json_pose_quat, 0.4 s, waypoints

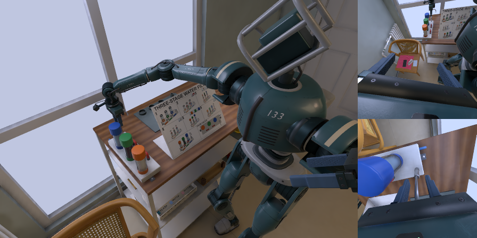R 481 -592 136, 0 0 -100, 19 -98 0, 40. L 261 248 515, 42 -68 -60, -90 -22 -38, 110. Base. Camera 602 356 882, -36 -68 -64, -87 50 -4
{"right": {"position": [0.481, -0.592, 0.136], "rotation": [0.000, 0.995, 0.096, -0.001], "gripper": 0.040}, "left": {"position": [0.261, 0.248, 0.515], "rotation": [0.116, 0.649, -0.615, 0.433], "gripper": 0.110}, "base": [0.000, 0.000, 0.000]}

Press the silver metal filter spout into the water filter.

{"right": {"position": [0.469, -0.581, 0.283]}}
